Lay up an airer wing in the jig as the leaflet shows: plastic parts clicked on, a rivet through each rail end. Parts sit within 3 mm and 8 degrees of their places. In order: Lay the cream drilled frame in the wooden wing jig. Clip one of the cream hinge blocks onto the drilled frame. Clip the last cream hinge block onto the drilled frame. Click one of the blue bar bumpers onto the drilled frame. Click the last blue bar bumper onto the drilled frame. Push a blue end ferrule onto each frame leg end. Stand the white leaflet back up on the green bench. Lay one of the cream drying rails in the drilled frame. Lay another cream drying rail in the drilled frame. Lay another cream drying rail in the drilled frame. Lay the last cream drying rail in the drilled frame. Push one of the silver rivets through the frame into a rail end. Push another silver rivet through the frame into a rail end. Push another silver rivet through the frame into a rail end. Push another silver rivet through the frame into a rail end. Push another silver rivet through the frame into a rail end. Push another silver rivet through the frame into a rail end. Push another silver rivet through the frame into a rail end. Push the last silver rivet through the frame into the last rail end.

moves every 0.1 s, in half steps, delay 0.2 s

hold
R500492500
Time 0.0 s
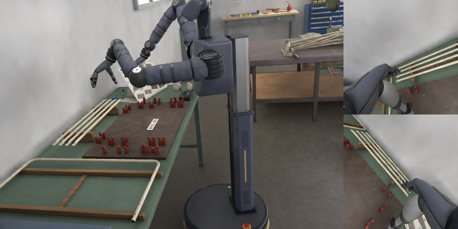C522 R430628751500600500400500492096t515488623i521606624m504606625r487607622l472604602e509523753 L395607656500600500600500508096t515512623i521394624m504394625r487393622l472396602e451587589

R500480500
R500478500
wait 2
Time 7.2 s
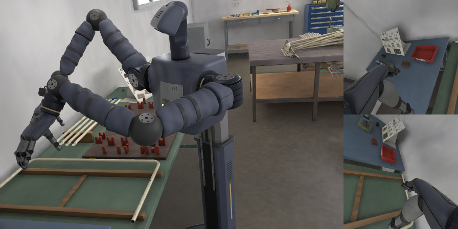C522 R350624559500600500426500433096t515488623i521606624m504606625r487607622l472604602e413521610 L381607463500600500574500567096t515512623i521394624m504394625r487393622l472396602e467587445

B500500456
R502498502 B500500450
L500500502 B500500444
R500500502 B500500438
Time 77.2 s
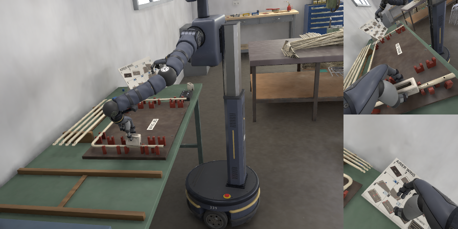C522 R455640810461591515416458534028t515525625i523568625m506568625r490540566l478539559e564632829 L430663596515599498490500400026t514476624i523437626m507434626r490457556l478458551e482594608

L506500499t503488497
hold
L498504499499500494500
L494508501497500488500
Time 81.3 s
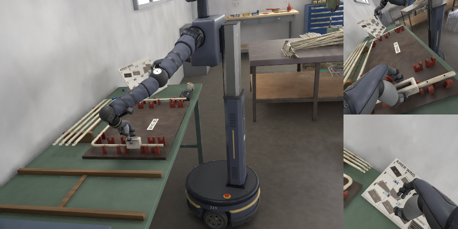C522 R455640810461591515416458534028t515525625i523568625m506568625r490540566l478539559e564632829 L429667597524597496490499401025t515476624i524437626m507435625r490457556l478458551e472597615

L500510500
hold
hold
hold
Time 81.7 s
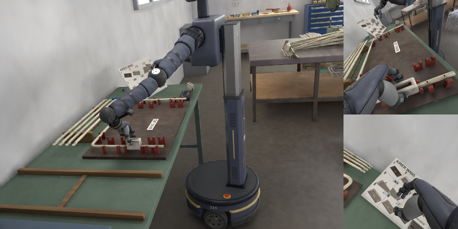C522 R455640810461591515416458534028t515525625i523568625m506568625r490540566l478539559e564632829 L429669597524597496490499401025t515476624i524437626m507435625r490457556l478458551e470597617

Re504518475
Re508534446
Re509540432
Re507536428
Re502534424
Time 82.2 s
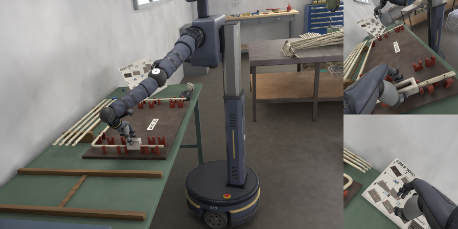C522 R455640810461591515416458534028t515525625i523568625m506568625r490540566l478539559e565638820 L429669597524597496490499401025t515476624i524437626m507435625r490457556l478458551e470597617

Re500528430
hold
hold
hold
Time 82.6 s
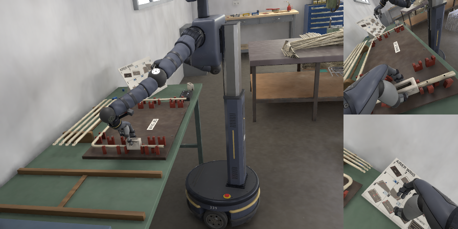C522 R455640810461591515416458534028t515525625i523568625m506568625r490540566l478539559e566643808 L429669597524597496489499401025t515476624i524437626m507435625r490457556l478458551e470597617

R512504507502496497500t500498500i500502500m500502501 Lt502481495i499510497m499509496
R532508517505490494500t500490500i500510500m500510501 Lt501491499i499505499m500504499
R562516534507482488500t500489500i500511500m500511500 Lt500501500i500499500m500499500
R587522548510474483500 L502500501t500502500i500498500m500498500
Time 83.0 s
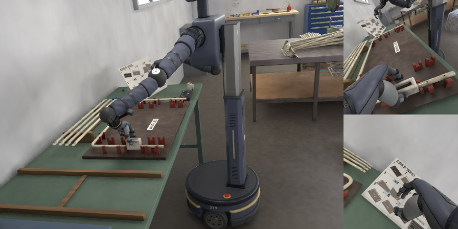C522 R456640811462591515415459532029t515525625i523569625m506569625r490540566l478539559e567643808 L429669597524597496490499401025t515476624i524437626m507435625r490457556l478458551e470597617

R602526554513470480500 L502488501t500503500i500497500m500497500
R606528555512468477500 L501470498t500503500i500496500m500496500
R608528556512468477500 L501448498t500508500i500488500m500491500r500501502l500501501
R608526556512468477500e598358556 L500436500t500508500i500487500m500489500r500502506l501502505
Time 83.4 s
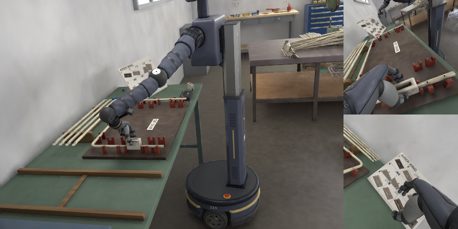C522 R473645820469594517407467514050t515515625i523579625m506579625r490540566l478539559e587629825 L429668597525597496490499401030t515479625i524435626m507433625r490457556l478458551e471597616

R606528555512466477500e586388515 L500444500t500505500r500502504l500501504
R605530553512468477500e578420483 L500460500r500503504l501502504
R604534555512470477500e566450465 L499480502r500502504l501502503
R597540550511472478500e554478455 Lt500499500l501501503
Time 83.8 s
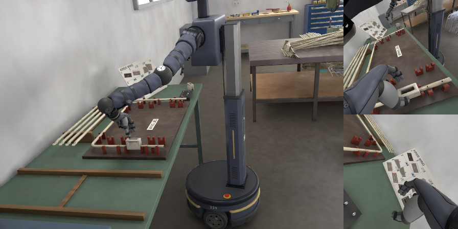C522 R497650832481596519402483488050t515514625i523579625m506580625r490540566l478539559e608601836 L430656596524597496489498401050t515486625i524422626m507422626r490459560l479460555e477593610

R571558536509480484500e531514456 L500500500
R538572519504488491500e510540460 Lr500500502l500500501
R514560508e496540475 Ll500500501
R503540502e496522489 Lr500499501l500500501
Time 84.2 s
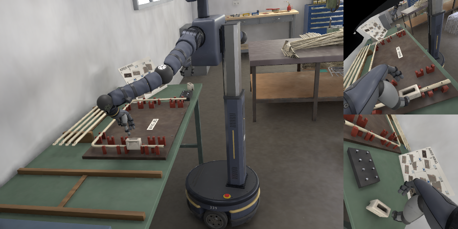C522 R516659842490596524405498468050t515514625i523579625m506580625r490540566l478539559e620596828 L429654596524597496490499401050t515486625i524421626m507421626r490461564l479461558e478592609

R501520498 Lr500499501
hold
hold
hold
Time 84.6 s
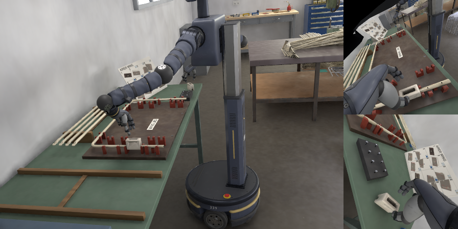C522 R518669843491597525406500466050t515514625i523579625m506580625r490540566l478539559e619601825 L429654596524597496490499401050t515486625i524421626m507421626r490460565l479461559e478592609

R502512501t500506500i500496500m500496500
R502526501i500495500
R502538501t500506500i500495500m500495500
R500540500t500505500i500495500m500496500
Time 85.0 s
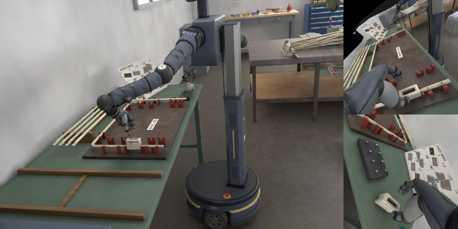C522 R518669843491597525406500466049t515515625i523579625m506579625r490540566l478539559e619602825 L429654596524597496490499401050t515486625i524421626m507421626r490460566l479461559e478592609

R500534500t500504500i500495500m500496500
R500526500t500505500i500495500m500496500
Rt500505500i500495500m500496500
R502504501t500505500i500495500m500496500
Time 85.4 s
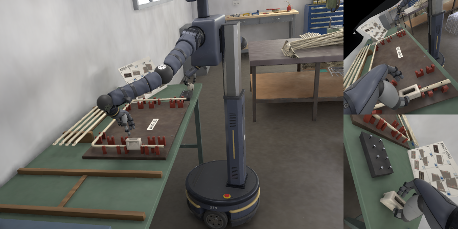C522 R518678843491597524406500466034t515523625i523571625m506572625r490540566l478539559e617605824 L429654596524597496490499401050t515486625i524421626m507421626r490460566l479461559e478592609

Rt500506499i500495500m500496500
R500500500t500500499i500500499m500496501
Rt500504499i500498499m500499500
Rt501509498i500496499m500498499r500500499l501500499
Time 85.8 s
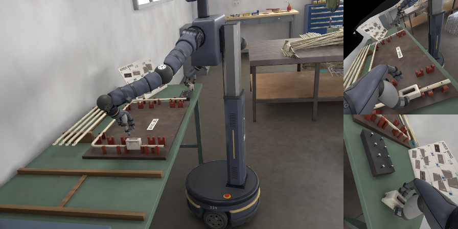C522 R519679843491597525406500466028t515526625i524568626m506569625r490540566l478539559e617605824 L429654596524597496490499401050t515486625i524421626m507421626r490460566l479461559e478592609

Rt501514497i499494499m500497498r500500497l501500497
Rt501514497i499493499m500496498
R500498500m500495498r500500497l501500497
R500488500t502512497r500500497l501500497
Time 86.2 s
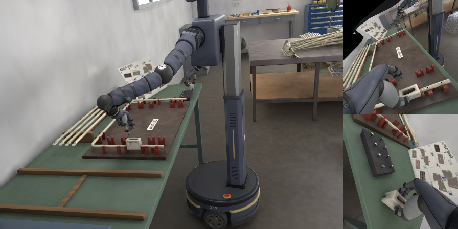C522 R518679843491597525406500466026t515527624i524568625m506568625r490540565l479539558e617605824 L429654596524597496490499401050t515486625i524421626m507421626r490460566l479461559e478592609

R500472500
R500446500r500500497l500500498
R495424496
R477422478498492499500r500501497l500501498
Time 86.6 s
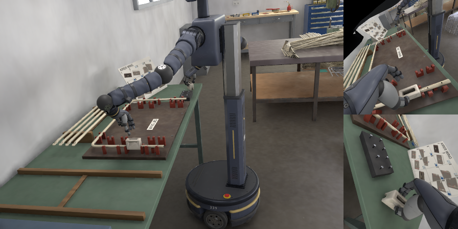C522 R518676843491597524406500466026t515527624i524568626m506568625r491540561l480539555e618604825 L429654596524597496490499401050t515486625i524421626m507421626r490460566l479461559e478592609

R452430457497482498500
R425450436498474496500
R409470424498468496500r499501499l500501499e413510580 L499500502
R414480425498468499500e401502578
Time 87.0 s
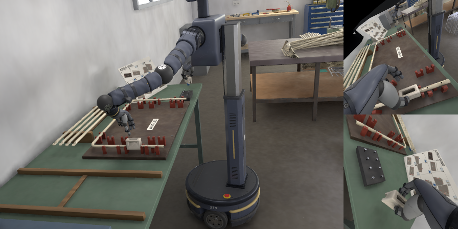C522 R513661838490597523408500460026t515527624i524568626m506568625r491540558l479540552e616599830 L430654596524597496490499401050t515486625i524421626m507421626r490460566l479461559e478592609

R426484432498470499500e407508560
R433486430497470498500r500501499l500501499e410554520
R426486415496466499500e399590492
R423486400494462498500e384592481
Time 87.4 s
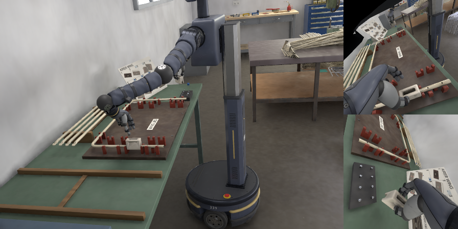C522 R494655821488597520421503439026t515527624i524568626m506568625r490541557l479541552e592605845 L429654597524597496489499401050t515486625i524421626m507421626r490460566l479461559e478592609

R427486391495460496500r500502499e378578476
R438490386497458498500e380564467
R450494380496458499500e387554461
R461498378496460499500e394546455
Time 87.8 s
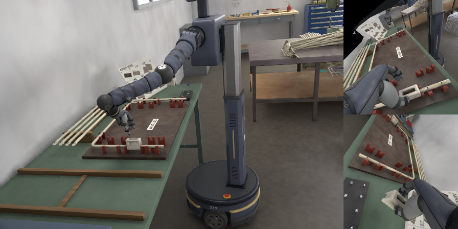C522 R479653799485598513441502419026t515527624i524568626m506568625r490543556l478542551e567622840 L429654597524597496490499401050t515486625i524421626m507421626r490460566l479461559e478591609

R468500379497460498500e400538450
R473510392497464498500
R478530419497474498500
R487542448497484498500
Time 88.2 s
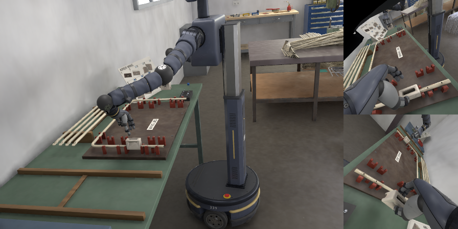C522 R471652776484598508464501407026t515527624i524568626m506568625r490543556l478542551e550629832 L429654597524597496490499401050t515486625i524421626m507421626r490460566l479461559e478592609

R495536476497492500500
R500522493
R502510501
hold
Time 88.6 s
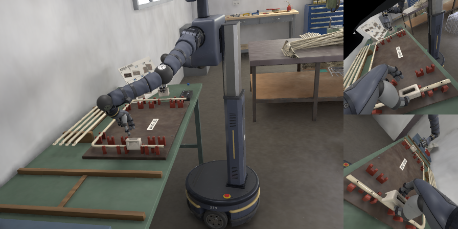C522 R468660763485599504478500402026t515527624i524568626m506568625r490543556l478542551e542633825 L429654596524597496490499401050t515486625i524421626m507421626r490460566l479461559e478592609

hold
hold
R502506504494504501500
R502512507489508502500
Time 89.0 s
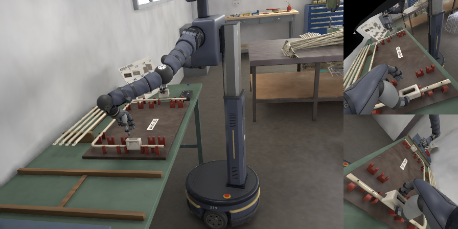C522 R468661764484599504478500402026t515527624i524568626m506568625r490543556l478542551e543633825 L429654596524597496490499401050t515486625i524421626m507421626r490460566l479461559e478592609

R501514506490506503500
R499512502
R498508499
R496502499
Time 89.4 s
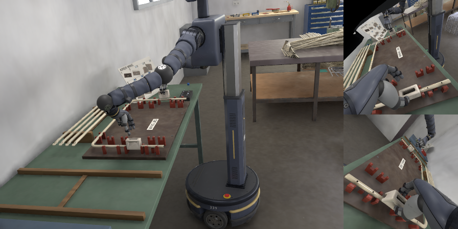C522 R468663764483599499475494403026t515527624i524568626m506568625r490543556l478542551e546633825 L429654597524597496490499401050t515486625i524421626m507421626r490460566l479461559e478592609

hold
R497500500
R502504501501500506500
R504506501503500512500
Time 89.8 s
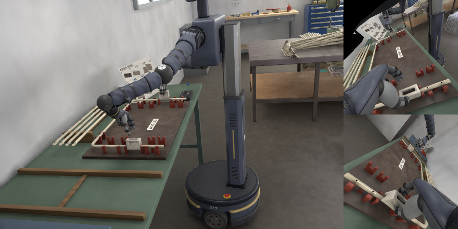C522 R467664764483599499475494403026t515527624i524568626m506568625r490543556l478542551e546634825 L429654596524597496490499401050t515486625i524421626m507421626r490460566l479461559e478592609

R506508499502500514500t500511497
R506508499502500511500
R504512501502500507500
R503520500
